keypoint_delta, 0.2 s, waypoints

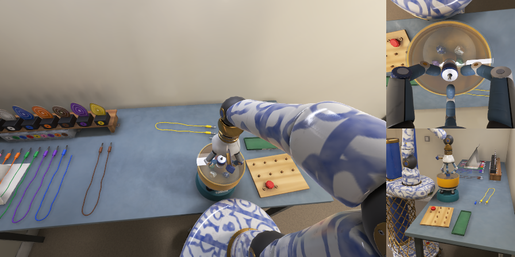R 103 540 278, 0 100 0, -87 0 50, 42, tips 0 -29 132, 25 14 133, -25 14 132. Base. Head 19 52. Camera 753, 0 79 61, 100 0 0

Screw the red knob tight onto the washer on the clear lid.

R500485500497500502505500498t500500500i500500500m500500500 B500500500
